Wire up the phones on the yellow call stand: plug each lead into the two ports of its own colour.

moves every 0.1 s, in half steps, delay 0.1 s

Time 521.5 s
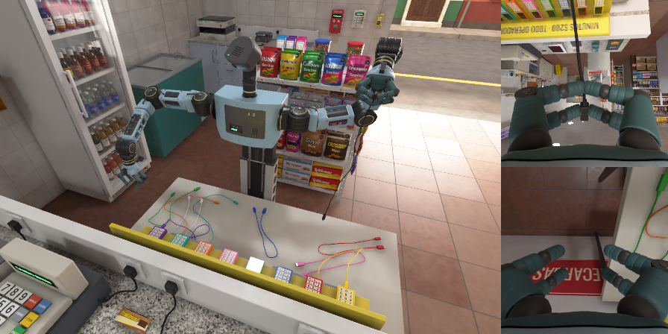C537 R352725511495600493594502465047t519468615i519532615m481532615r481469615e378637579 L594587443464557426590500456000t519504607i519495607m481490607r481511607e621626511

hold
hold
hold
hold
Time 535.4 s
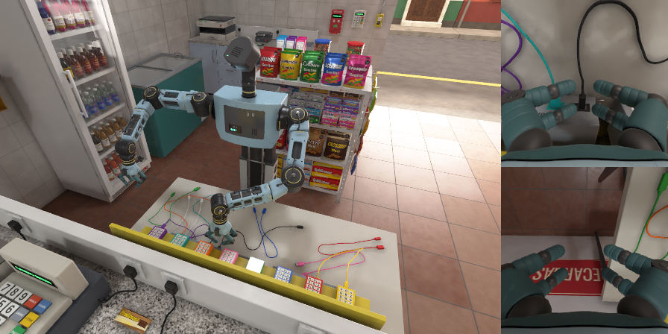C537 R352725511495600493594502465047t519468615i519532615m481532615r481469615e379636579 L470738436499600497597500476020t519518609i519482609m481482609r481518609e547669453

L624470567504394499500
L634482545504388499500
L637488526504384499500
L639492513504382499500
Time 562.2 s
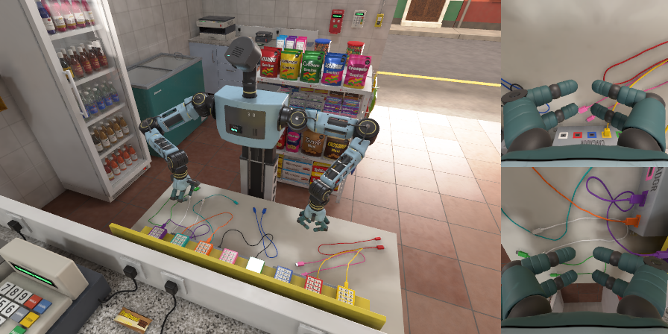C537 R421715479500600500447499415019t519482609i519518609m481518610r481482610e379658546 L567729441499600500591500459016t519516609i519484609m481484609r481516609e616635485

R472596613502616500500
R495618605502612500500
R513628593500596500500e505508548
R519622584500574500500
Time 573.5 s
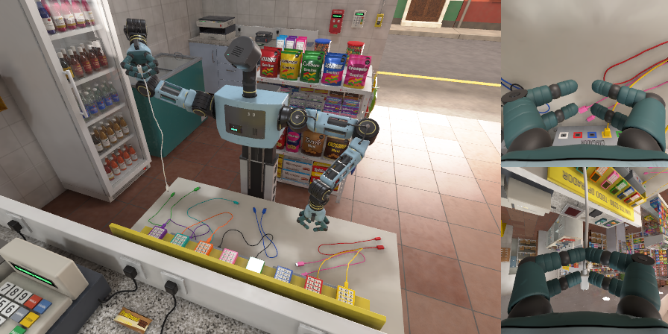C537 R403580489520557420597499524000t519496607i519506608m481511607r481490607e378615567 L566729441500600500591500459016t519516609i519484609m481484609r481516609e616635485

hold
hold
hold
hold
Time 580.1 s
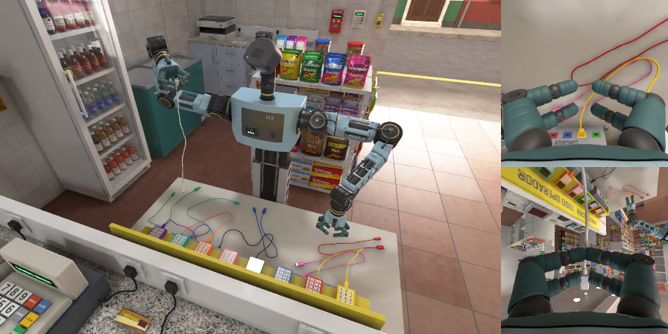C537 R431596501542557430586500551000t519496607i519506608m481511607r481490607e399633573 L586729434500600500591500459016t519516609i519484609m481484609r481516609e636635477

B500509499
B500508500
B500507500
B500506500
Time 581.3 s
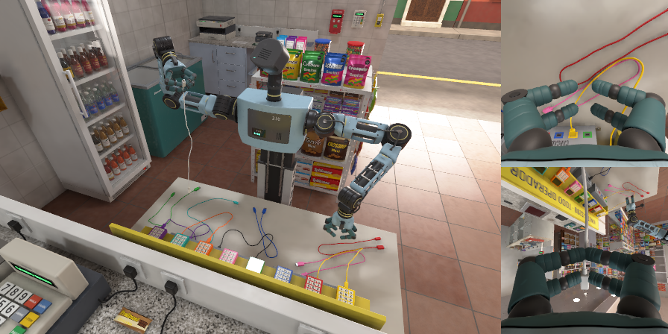C537 R437596498542557430586500551000t519496607i519506608m481511607r481490607e406633571 L592729431500600500591500459016t519516609i519484609m481484609r481516609e642635474

B500502500
B500503500
B500503500
B500504500
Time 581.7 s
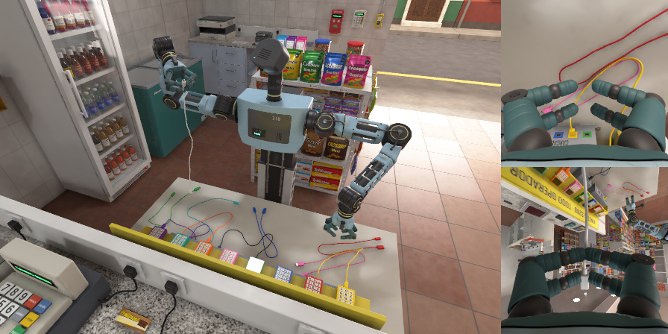C537 R438597498542557430586500551000t519496607i519506608m481511607r481490607e407633571 L593729431500600500591500459016t519516609i519484609m481484609r481516609e643635474

B500506500
B500507500
B499507500
B499507500
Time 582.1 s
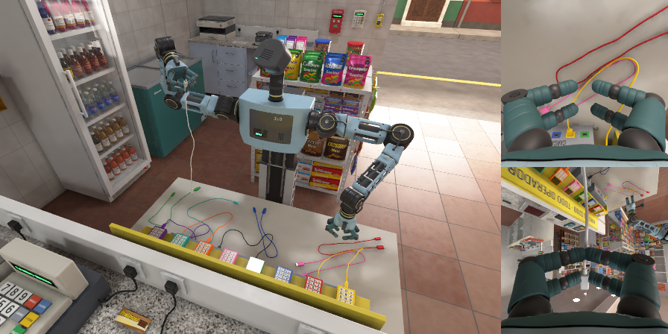C537 R440597497542557430586500551000t519496607i519506608m481511607r481490607e409633570 L595729430500600500591500459016t519516609i519484609m481484609r481516609e645635473

B500508500
B501509500
B500510500
R502500500 B500510500
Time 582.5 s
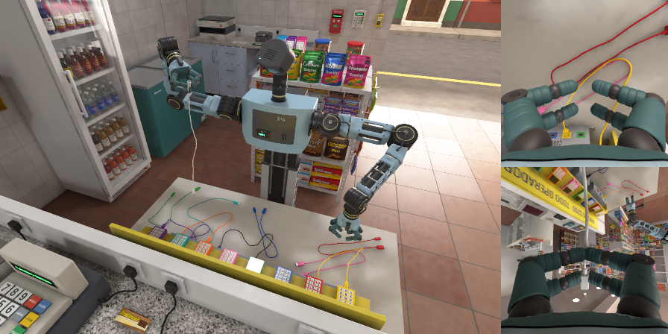C537 R443596497542557430586500551000t519496607i519506608m481511607r481490607e411633569 L598729429500600500591500459016t519516609i519484609m481484609r481516609e648635472

B500511500
B500511500
B500511499
B500511499
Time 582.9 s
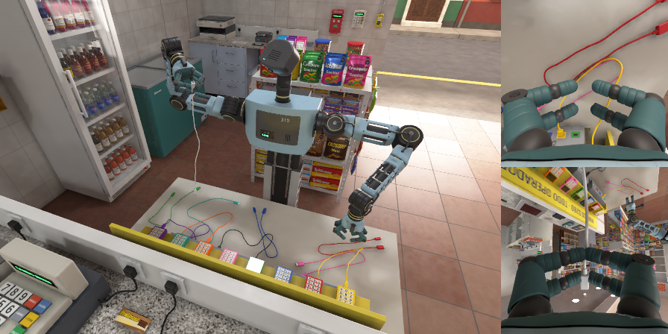C537 R447597494542557430586500551000t519496607i519506608m481511607r481490607e417633567 L603729427500600500591500459016t519516609i519484609m481484609r481516609e653635470

B500511500
B500511500
B500511500
B500512500
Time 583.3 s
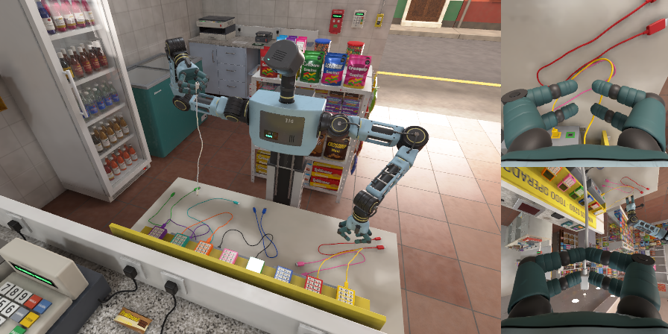C537 R451597493542557430586500551000t519496607i519506608m481511607r481490607e421633566 L607729425500600500591500459016t519516609i519484609m481484609r481516609e657635468

B500511500
B500511500
B500510500
B500510500
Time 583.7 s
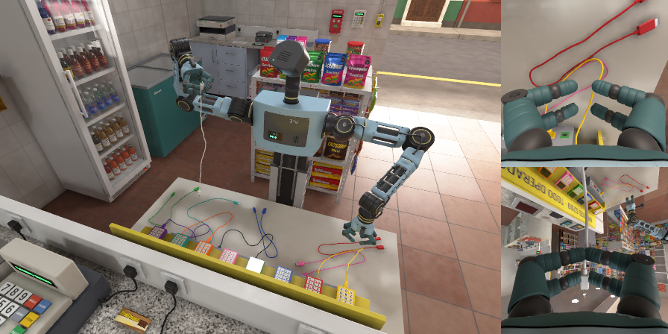C537 R456597491542557430586500551000t519496607i519506608m481511607r481490607e425633564 L611729424500600500591500459016t519516609i519484609m481484609r481516609e661635466

B500509500
B500509500
B500508500
B500508499
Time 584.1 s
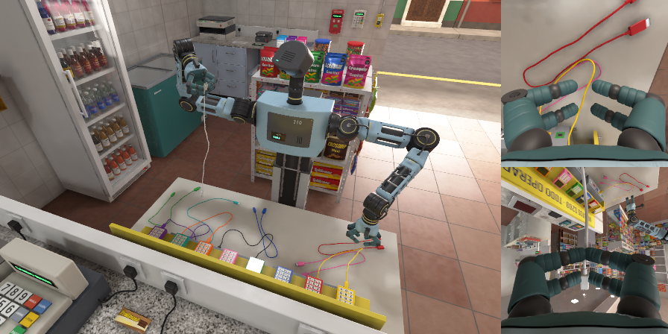C537 R459597490542557430586500551000t519496607i519506608m481511607r481490607e429633562 L615729422500600500591500459016t519516609i519484609m481484609r481516609e665635465

B500507499
B500506500
B500505500
B500504500
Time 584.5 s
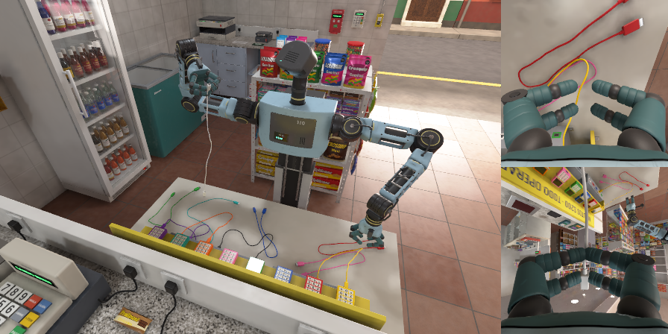C537 R462597489542557430586500551000t519496607i519506608m481511607r481490607e431633562 L617729421500600500591500459016t519516609i519484609m481484609r481516609e667635464

B500503500
B500502500
hold
hold
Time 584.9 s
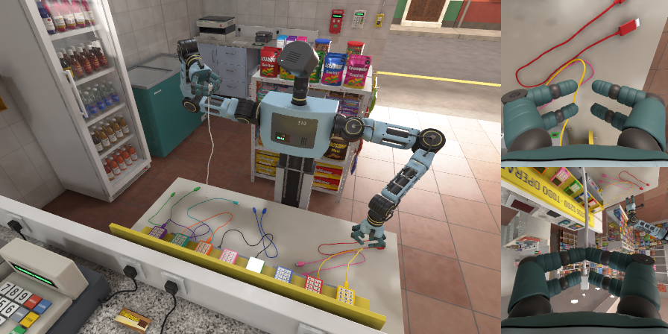C537 R463597488542557429586500551000t519496607i519506608m481511607r481490607e432633561 L618729421500600500591500459016t519516609i519484609m481484609r481516609e668635464

B500501500
B500502500
B500503500
B500503500
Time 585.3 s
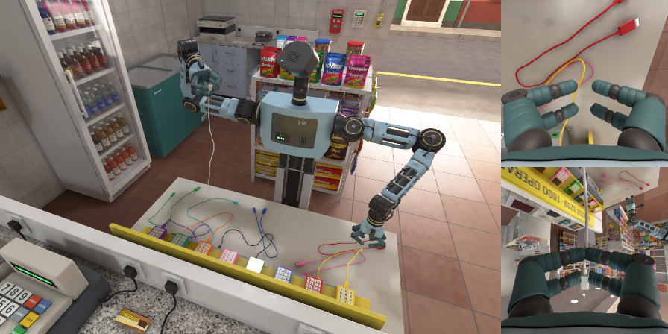C537 R463597488542557429586500551000t519496607i519506608m481511607r481490607e433633561 L618729420500600500591500459016t519516609i519484609m481484609r481516609e669635463

B500504500
B499505500
B499506500
B500507500
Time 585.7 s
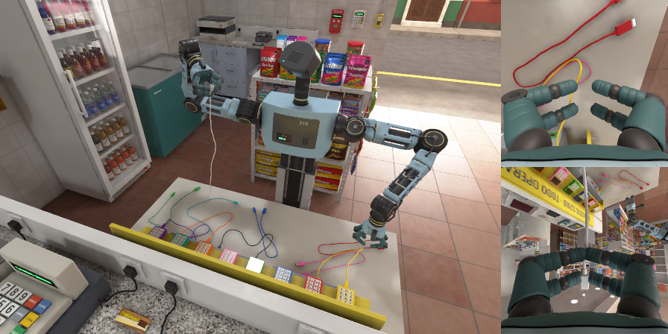C537 R465597488542557429586500551000t519496607i519506608m481511607r481490607e434633561 L620729420500600500591500459016t519516609i519484609m481484609r481516609e671635463

B501508500
B500508500
B500509500
B500509500
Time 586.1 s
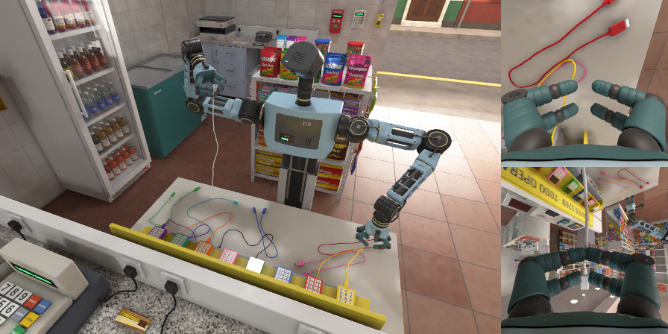C537 R468597486542557430586500551000t519496607i519506608m481511607r481490607e438633559 L623729419500600500591500459016t519516609i519484609m481484609r481516609e674635462

B500510500
B500510500
B500511500
B500511500
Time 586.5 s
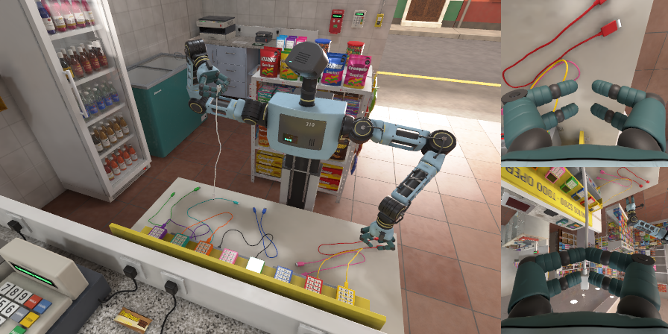C537 R472597485542557429586500551000t519496607i519506608m481511607r481490607e441633558 L627729417500600500591500459016t519516609i519484609m481484609r481516609e678635460

B500511500
B500511500
B500512500
B500512499
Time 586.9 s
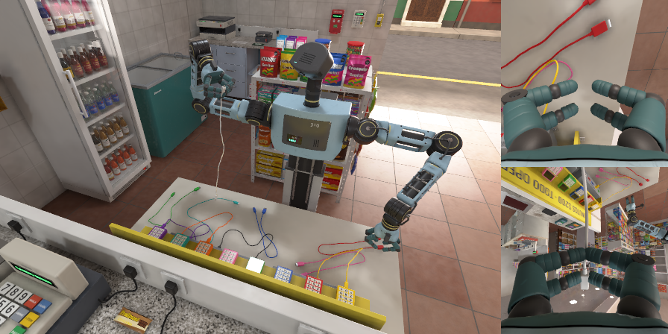C537 R476597483542557429586500551000t519496607i519506608m481511607r481490607e446633556 L631729415500600500591500459016t519516609i519484609m481484609r481516609e682635458

B500511499
B500511500
B500511500
B500510500
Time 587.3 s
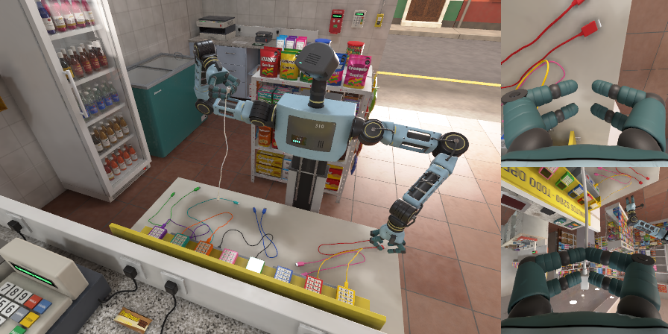C537 R480597482542557429586500551000t519496607i519506608m481511607r481490607e449633555 L635729414500600500591500459016t519516609i519484609m481484609r481516609e685635457

B500510500
B500509500
B500509500
B500508500
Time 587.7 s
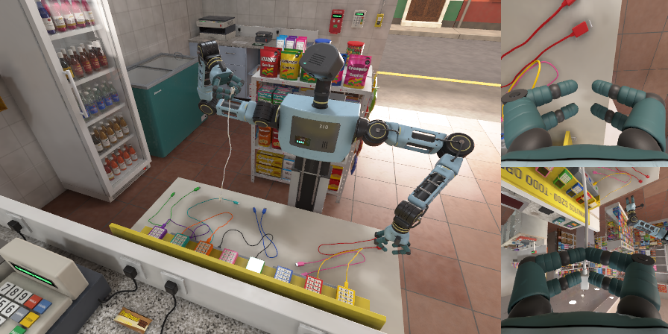C537 R484597480542557429586500551000t519496607i519506608m481511607r481490607e454633553 L639729412500600500591500459016t519516609i519484609m481484609r481516609e690635455

B500508500
B500507500
B500506500
B500505500
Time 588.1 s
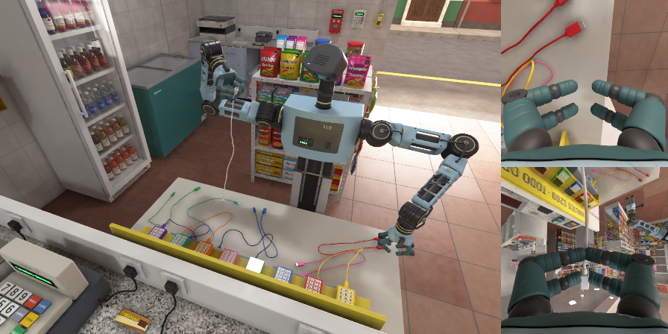C537 R487597479542557429586500551000t519496607i519506608m481511607r481490607e457633552 L642729411500600500591500459016t519516609i519484609m481484609r481516609e693635454

B500504500
B500504500
hold
B500502500
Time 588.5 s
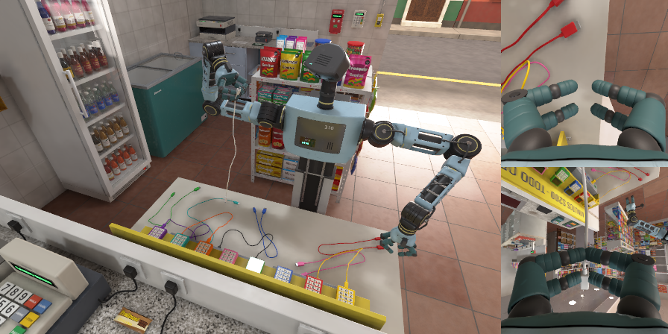C537 R489597478542557429586500551000t519496607i519506608m481511607r481490607e458633551 L644729410500600500591500459016t519516609i519484609m481484609r481516609e694635453

hold
B500506500
B500512499
B500513499
